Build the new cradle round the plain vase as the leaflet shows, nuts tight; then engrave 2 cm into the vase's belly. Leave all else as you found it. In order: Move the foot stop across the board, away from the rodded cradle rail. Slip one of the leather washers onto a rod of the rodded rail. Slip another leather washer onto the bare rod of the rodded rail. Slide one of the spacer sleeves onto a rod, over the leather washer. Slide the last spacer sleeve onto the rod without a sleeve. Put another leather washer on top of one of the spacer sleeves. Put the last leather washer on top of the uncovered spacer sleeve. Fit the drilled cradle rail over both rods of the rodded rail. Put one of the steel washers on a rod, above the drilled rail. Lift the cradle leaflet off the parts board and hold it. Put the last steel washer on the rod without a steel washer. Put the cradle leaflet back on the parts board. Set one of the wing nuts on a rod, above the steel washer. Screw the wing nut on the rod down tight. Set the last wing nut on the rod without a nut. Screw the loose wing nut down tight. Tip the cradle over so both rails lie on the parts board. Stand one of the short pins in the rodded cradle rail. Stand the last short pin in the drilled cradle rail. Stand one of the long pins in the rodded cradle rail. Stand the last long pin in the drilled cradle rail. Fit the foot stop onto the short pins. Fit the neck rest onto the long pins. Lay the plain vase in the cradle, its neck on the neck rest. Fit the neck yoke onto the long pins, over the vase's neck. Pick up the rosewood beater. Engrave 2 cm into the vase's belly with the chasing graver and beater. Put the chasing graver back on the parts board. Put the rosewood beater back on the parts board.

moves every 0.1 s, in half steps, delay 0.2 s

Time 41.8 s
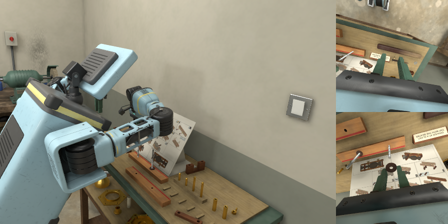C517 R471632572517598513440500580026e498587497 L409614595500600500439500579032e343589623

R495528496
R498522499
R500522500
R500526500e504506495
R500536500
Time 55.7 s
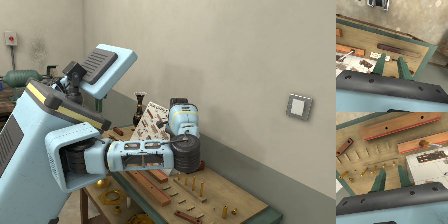C517 R517630514500600500440500580032e519592438 L409614595500600500439500579032e343589623

R570530428e488516437 Le498494499
R572532426e487514442
R572532429500498500500e486514449
R570534428e487514457
R570528428
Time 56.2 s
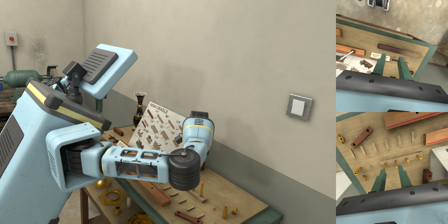C517 R537638494500600500440500580032e517595420 L409613595500600500439500579032e343589623

R570530428
R571532431
R569534430
R564534436
R543538457
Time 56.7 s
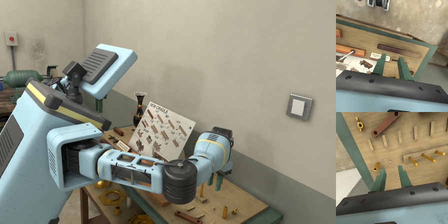C517 R556646474500600500439500580032e514599410 L409614595500600500439500579032e343589623

R520538480
R505524494
R500508500
hold
hold
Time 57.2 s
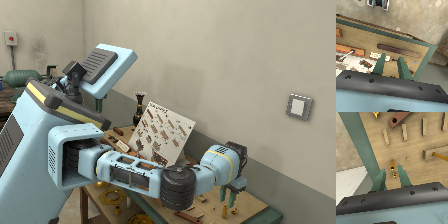C517 R566655465500600500439500580032e513602408 L409614595500600500439500579032e343589623

R500516503
R502534504498502499500e500504503
R500538503e502504504
R502530501
R500526500
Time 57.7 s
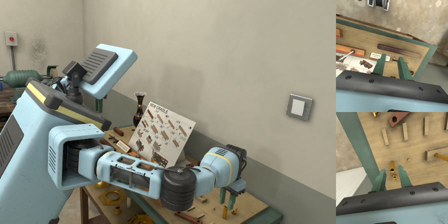C517 R566659465500600500440500580032e513603408 L409614595500600500439500579032e343589623

R500522500
R500514500
hold
hold
hold
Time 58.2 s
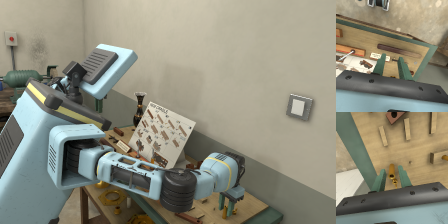C517 R566666465500600499440501580032e513605409 L409614595500600500439500579032e343589623

hold
hold
R501498498
hold
hold
hold
R500500500500500500468
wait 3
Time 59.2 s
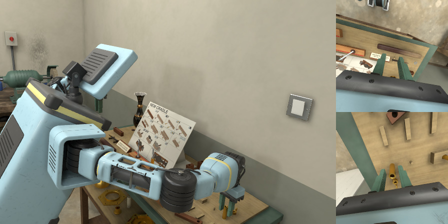C517 R566666465501600500440501580030e513605409 L409614595500600500439500579032e343589623

hold
hold
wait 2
R498476503
R494448508
R483422519
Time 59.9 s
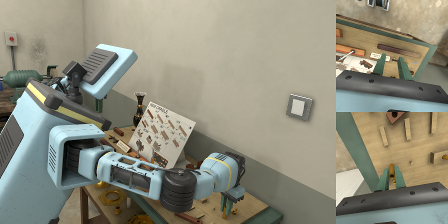C517 R566665465500600500440501580015e513605409 L409614595500600500439500579032e343589623

R470412532
R460414545e508468516
R450424555500500503500
R442438562
R436452570
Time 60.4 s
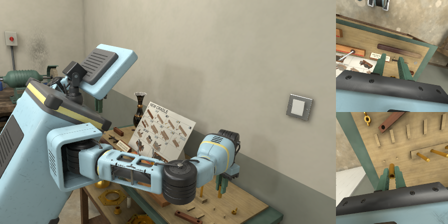C517 R559644473501600499440501580015e514599410 L409614595500600500439500579032e343589623

R433464574
R430472578
R427478578e514484551
R427478578e511482554
R429478576e511484559
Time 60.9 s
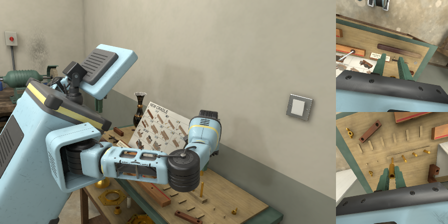C517 R541633493500600500440500580015e517595419 L409614595500600500439500579032e344589623

R429480576e510484563
R430480578
R429478576
R429478576
R430478578
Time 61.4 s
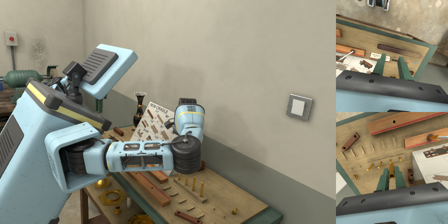C517 R522627513500600499440501580015e519590436 L409614595500600500439500579032e343589623

R429482579e489480583
R427486578e484476583
R429488579
R429492579
R429496579
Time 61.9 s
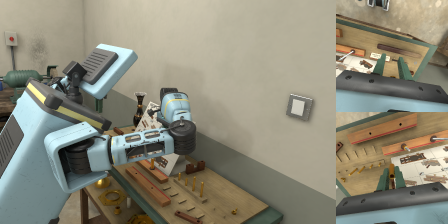C517 R502622534500600499440501580015e517585458 L409614595500600500439500579032e343589623

R429500579
R429504582e457488583
R429506582
R431504580
R436508574
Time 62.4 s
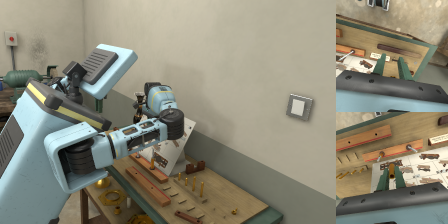C517 R483623556500600499440501580015e508583482 L409614595500600500439500579032e343589623

R454518553
R474524530
R490516513
hold
hold
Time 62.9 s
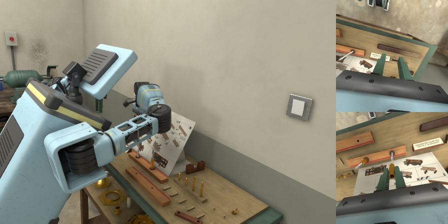C517 R470626571500600499440500580015e496584498 L409614595500600500439500579032e344589623

R495516496
R490530493501500498500
R492532494e506508495
R497522498
R498520499
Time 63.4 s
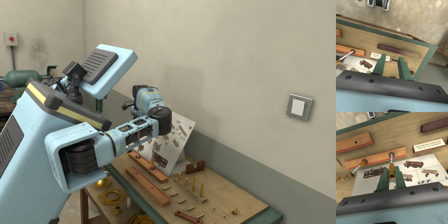C517 R468631570501600500440500580015e497586498 L409614595500600500439500579032e343589623

R500522500
R500530500
R500540500
R500548500
R500550500
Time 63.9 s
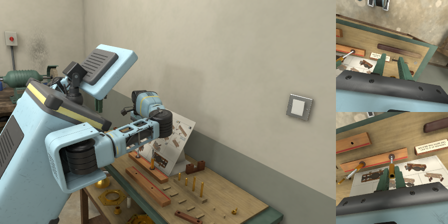C517 R468638570501600500440500580015e498589498 L409614595500600500439500579032e344589623

R500550500
R500550500
R500550500
R501546498e501518498
R500536500
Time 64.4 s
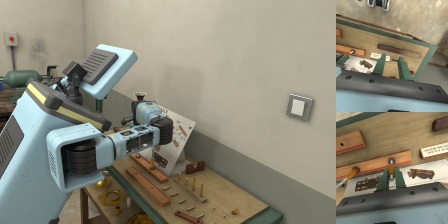C517 R468652570501600500440500580015e498597498 L409614595500600500439500579032e344589623

R500526500
hold
hold
R500500500
hold
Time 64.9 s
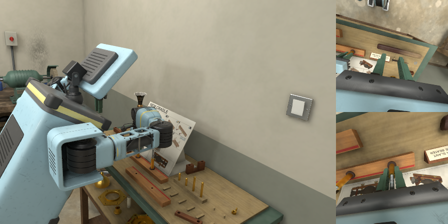C517 R468659570501600500440500580015e498601498 L409614595500600500439500579032e343589623

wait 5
R500500500498500499513
hold
hold
hold
hold
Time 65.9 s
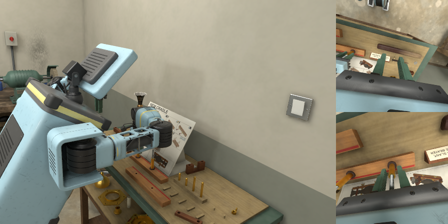C517 R468659570501600500440501580028e498600498 L409614595500600500439500579032e343589623

hold
R499476502 L503506510497490500512
R499448502 L506512522496480499500
R500422500 L510518533494472498500
R502408494 L511522539494466498500
R508412470e515452477 L511524541493464500500
R515428444e533456450 L514526541491464498500
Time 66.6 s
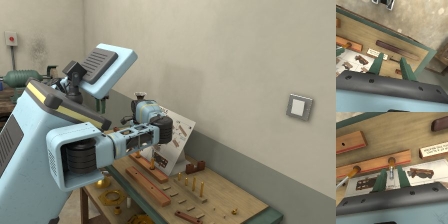C517 R468646570501600500440501580028e498596498 L411617600501600497427503568044e342590623

R521446420e544472436 L514524541494464498500
R524458410500498503500e547480425 L514522541494464498500
R525468405e546484417 L513526543494462498500
R525466405 L513524543492462497500
R523466404 L513524543492464497500
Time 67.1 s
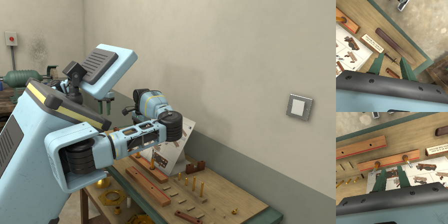C517 R473630551500600501440500580028e507586485 L414623612505599491408508539044e339594623

R523466404 L513522543494464498500
R526466404 L513524543493464500500
R526468404 L513524543493464500500
R529472404e514490403 L514524541494462498500
R530476405499500502500e504476392 L514522541494462498500
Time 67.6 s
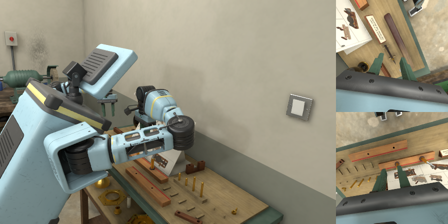C517 R481620523500600501439500580028e517583457 L418630624511598486401512501044e338597623

R533478402e499484390 L514522544492464497500
R534482403e496502391 L514524544492464497500
R540488405e490514394 L513524543494464498500
R542492406e485520395 L513524543494464498500
R544496407e479526396 L514524544494462498500
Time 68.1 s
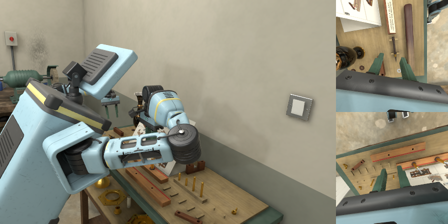C517 R489614500500600501439499580028e517580433 L422636635518597484406513470044e339599623

R541500413e474526409 L514524544492462497500
R534502430e475520428 L513524543492464497500
R524500453 L511524544493464500500
R513500477 L513524545493464500500
L513524545494464498500
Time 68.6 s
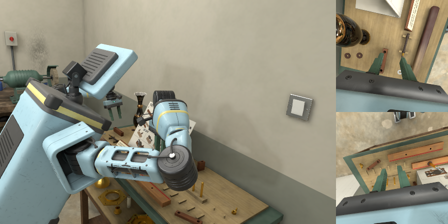C517 R499614478500600501439499580028e511586407 L426642646525596485422511439044e341600623

L513524545494462498500
L514524544492462497500
L514524544492464497500e516500502
L511524544494464498500
L513522545494464498500
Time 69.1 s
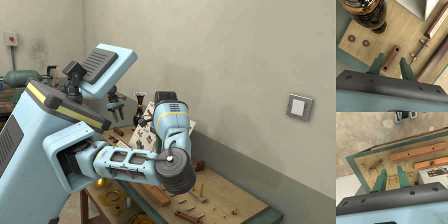C517 R500614476500600500440500580028e510587404 L429649658532594488448507415044e346603624

R500498500500498500500 L514524544492464497500
L527522546494464498500
L542522547494466498500
L565516540496478499500
L581512532
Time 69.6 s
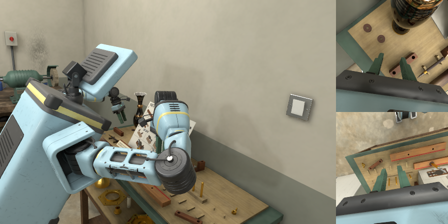C517 R500614476500600500439500579028e510587405 L435655671537593493479501402044e353604625

L568518520
L538532509
L514526505
L504510501
hold
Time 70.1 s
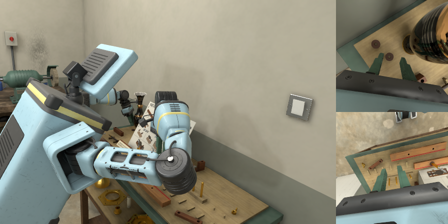C517 R500614476500600500439500579028e510587405 L450661677537593494486500401044e376607624

hold
L505516504500498500500
L508530506
L508534503
L504530501
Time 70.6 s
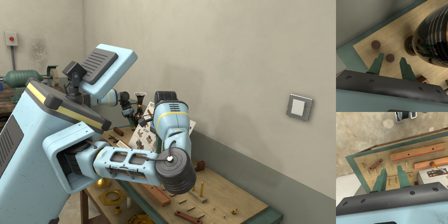C517 R500614476500600500439500579028e510587405 L451664678537593495486500401044e379609623

L501526498
L499520502
L499512502
hold
hold
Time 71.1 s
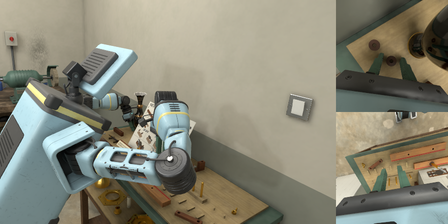C517 R500614476500600500439500579028e510587405 L452670678538593495486500401044e381612622

hold
L501504498
L501504498499500502500
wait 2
L500504500500500500497
hold
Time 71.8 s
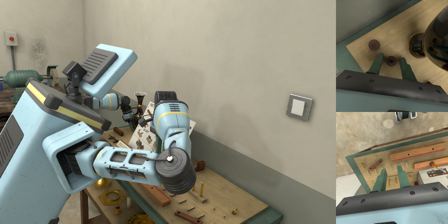C517 R500614476500600500439500579028e510587405 L452670678537593495487500401044e382612622

L501504498500500500497
hold
L500504500498500499497
hold
L500504500499500502497
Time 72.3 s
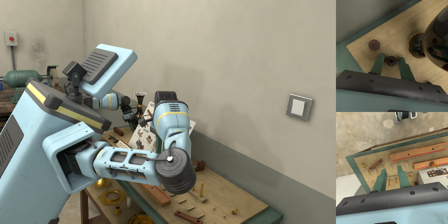C517 R500614476500600500439500579028e510587405 L452670678537593496487501401038e382612622

hold
L501504498500500500497
hold
L501504498500500500497
hold
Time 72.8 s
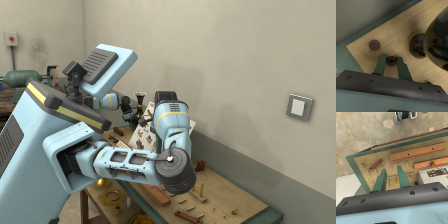C517 R500614476500600500439500579028e510587405 L452670678537593495487500401029e382612622

L501504498499500502497
hold
hold
hold
hold
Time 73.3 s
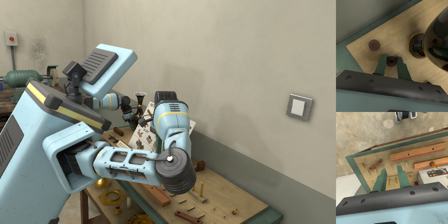C517 R500614476500600500439500579028e510587405 L452670678537593495487500401027e382612622

L492482494498502499500
L483460487498504499500e451476515
L463450476500508500500
R498500499 L444458462500514500500
L432460450500518500500
L432458440498520499500
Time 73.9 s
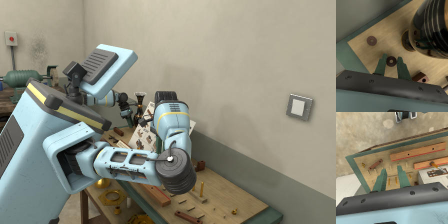C517 R500614476500600500439500579028e510587405 L446663674536593494482500402027e372608624

L441456429498524499500
L455454417500530500500
L475456411500534500500e448478493
L496460406497536500500
L515464408497536500500
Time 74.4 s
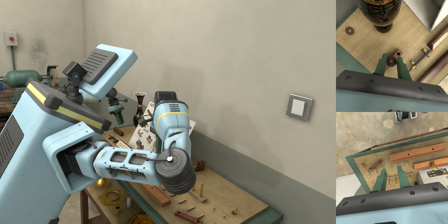C517 R500614476500600500439500579028e510588405 L431652655535593486461501408027e346604624

L529466409497538500500
L535468411500538500500
L537470410500536500500
L537470410498536499500
L537468412498536499500e546488505
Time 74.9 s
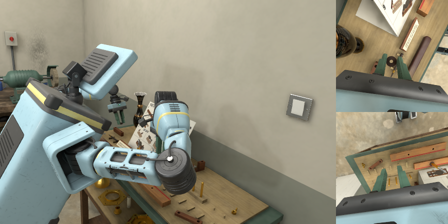C517 R500614476500600500439500579028e510587405 L436643631527593475433500426027e345601624

L537470412500536500500e552486505
L535470411499536502500e556488503
L535470411497536500500e560488501
L537468412498536499500
L535472411500536500500
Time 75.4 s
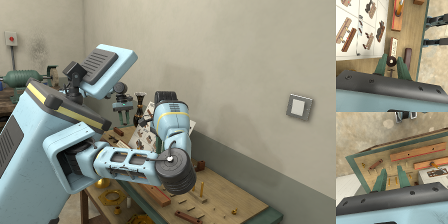C517 R500614476500600500439500579028e510588405 L445635607517593467412500453027e358599625

L537470412500536500500
L543474415498530499500
L552480416498524499500
L563488422500516500500e589484473
L572494429e584486469
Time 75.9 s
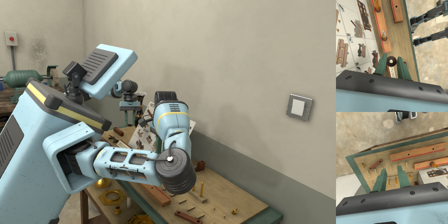C517 R500614476500600500439500579028e510587405 L456627583507593463402500482027e377596623

L561506446e566496473
L538520466e542506482
L519516485498500499500
hold
hold
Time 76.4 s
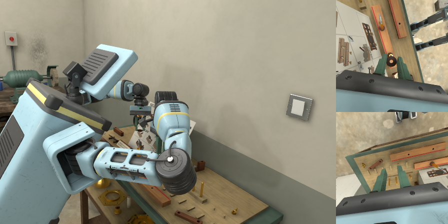C517 R500614476500600500439500579028e510588405 L470629568504593463401500487027e397594617

hold
L496518499499500494500
L492536497499500489500
L490544497499500489500
L492538497499498492500
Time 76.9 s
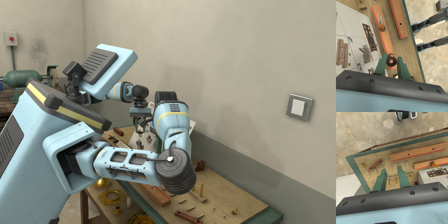C517 R500614476500600500439500579028e510587405 L470633568508592462401504488027e395597618

L495530496
L498522499
L500524500
L499532502
L499544502500500500497
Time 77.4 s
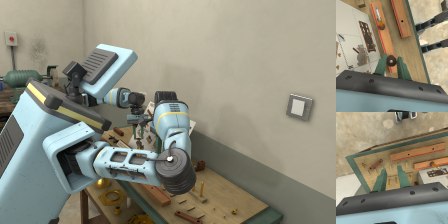C517 R500614476500600500439500579028e510587405 L469640567512592462401508487027e392601619

L499552502
L497546500502502501497e497514500
L497532500
L497518500
L497510500499500502497
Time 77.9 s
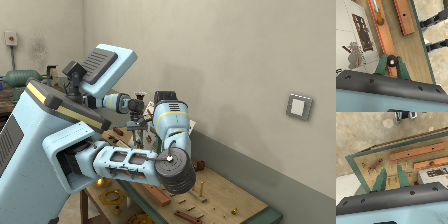C517 R500614476500600500439500579028e510587405 L469650567512592462401508488024e391606619

hold
hold
L497502500502500501513
hold
L498500499500500500500
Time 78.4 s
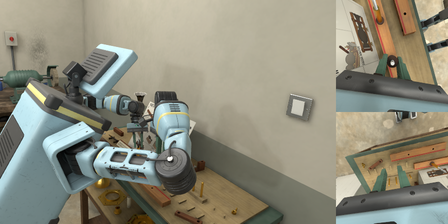C517 R500614476500600500439500579028e510587405 L469652567512591461401508487024e391607619

hold
hold
hold
L502474501
L499444502
L488422509503506500500
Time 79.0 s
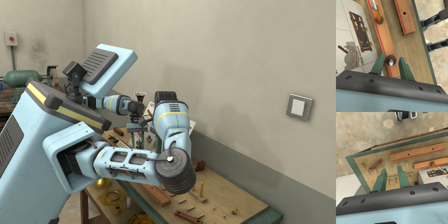C517 R500614476500600500439500579028e510587405 L468651567512592462401507487037e391607619

L471416518506514499500
L454432530510524497500
L441452538512532497500e456468514
L434460543514534498500
L434460543514534498500
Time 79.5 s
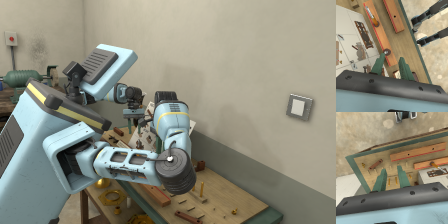C517 R500614476500600500439500579028e510587405 L461633572508593465400509501037e388598621

L434462543514534498500
L434462543514534498500
L434464543515534497500
L434466540515534497500
L432470536514534498500
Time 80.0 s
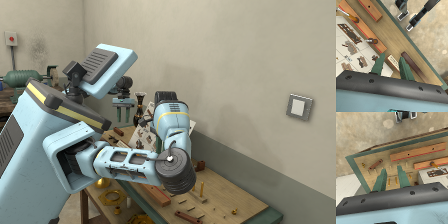C517 R500614476500600500439500579028e510587404 L443622584502597477406510533037e375592624

L430474532514534498500
L429480526514534498500e439488501
L427484522514534498500e431482498
L425488516514534498500e429482494
L429492511514532498500
